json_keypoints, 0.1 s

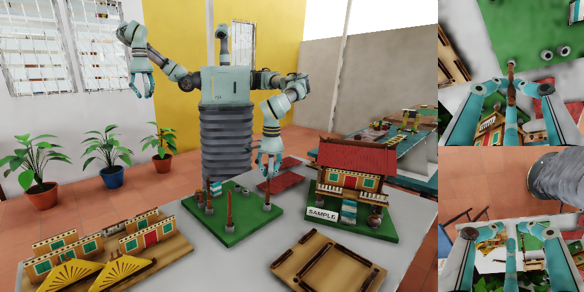R 375 -364 440, 0 0 -100, 0 100 0, 29, tips 0 -23 147, 20 11 147, -20 11 147. L 628 129 171, 0 0 -100, -62 -78 0, 6, tips 0 12 145, 10 -6 146, -8 -4 145. Base. Camera 1331 -58 530, -94 1 -33, 2 100 -2
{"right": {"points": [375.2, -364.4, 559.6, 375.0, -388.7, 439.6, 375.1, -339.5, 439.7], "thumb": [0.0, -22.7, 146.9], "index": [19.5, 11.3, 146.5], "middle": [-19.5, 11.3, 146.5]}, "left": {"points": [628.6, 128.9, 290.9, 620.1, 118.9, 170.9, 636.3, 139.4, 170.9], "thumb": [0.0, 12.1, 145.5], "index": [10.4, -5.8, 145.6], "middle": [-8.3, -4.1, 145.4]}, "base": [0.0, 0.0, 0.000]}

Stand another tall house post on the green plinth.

{"right": {"points": [375.0, -364.3, 559.6, 375.0, -388.9, 439.6, 375.0, -339.4, 439.7], "thumb": [0.0, -22.6, 146.9], "index": [19.8, 11.5, 146.7], "middle": [-19.8, 11.5, 146.7]}, "left": {"points": [628.8, 129.8, 288.5, 622.4, 122.1, 168.5, 634.8, 137.8, 168.6], "thumb": [0.0, 0.8, 139.5], "index": [-3.7, 2.9, 136.6], "middle": [4.9, 4.5, 136.4]}, "base": [-0.1, 0.1, 0.000]}
